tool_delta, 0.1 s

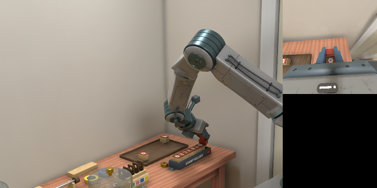R 214 611 1670, 52 63 57, 74 0 -67, 23. Camera 686, -1 25 97, 100 3 0

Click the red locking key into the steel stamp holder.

R490500508500500500477
